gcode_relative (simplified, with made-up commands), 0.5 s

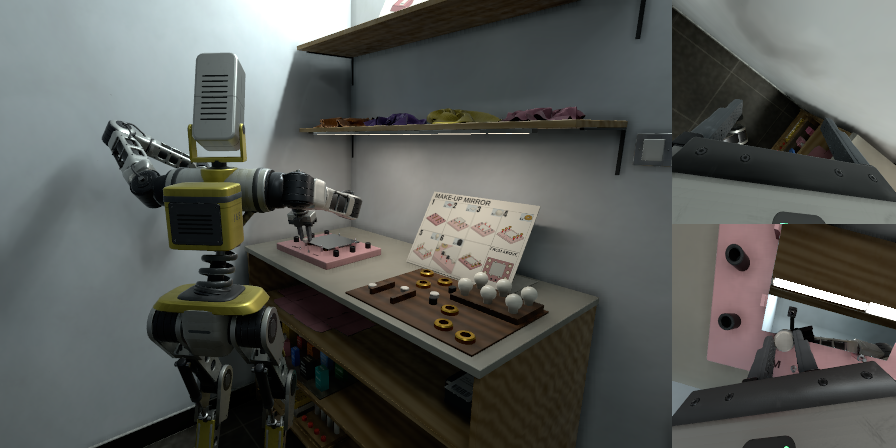R 550 -130 65, 28 -8 -96, -30 -95 -1, 26. L 394 286 169, 12 32 -94, 94 -34 0, 110. Base. Camera -1018 -482 493, 96 14 -22, 14 -99 -1

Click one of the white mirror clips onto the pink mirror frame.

T1 G91 G1 X0.1 Y0.0 Z-3.8 A0.0 B0.0 C0.0 S40.3
